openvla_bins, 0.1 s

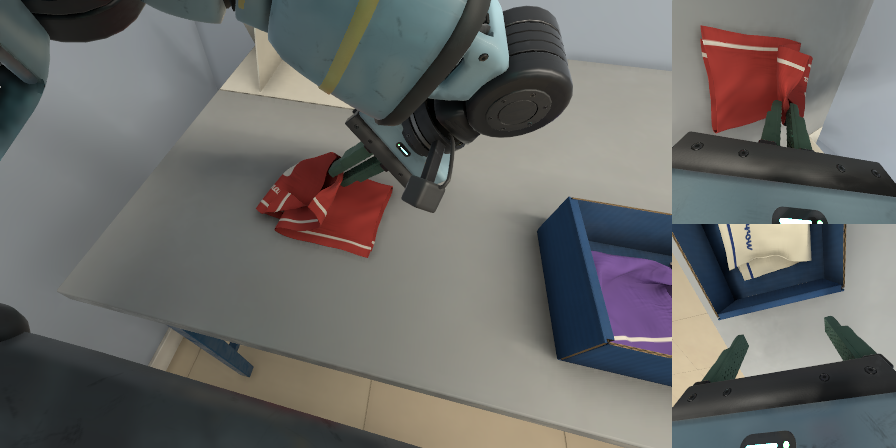R 581 76 252, 0 56 83, 23 -80 55, 100. L 10 -67 399, -61 23 75, -70 -61 -38, 9. Base. Head 14 55. Camera 364, 0 -57 -82

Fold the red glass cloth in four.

128 128 128 128 128 128 233 131 130 129 128 127 129 13 128 128 128 128 128
